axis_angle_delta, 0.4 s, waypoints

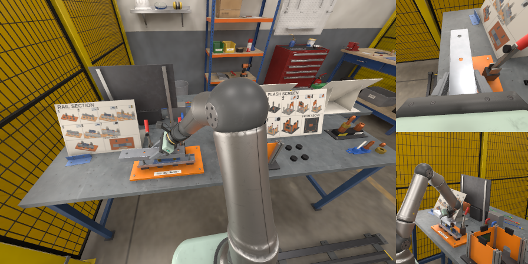R 470 289 144, 3 77 -64, 100 -4 0, 52. Base. Camera 15 138 659, 74 -10 -67, -14 -99 0

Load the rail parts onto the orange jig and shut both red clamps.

position: 1.5 -5.1 -3.2; rotation: 0.00 0.00 1.00 1.0; gripper: 4.2
base: 0.0 0.0 0.0
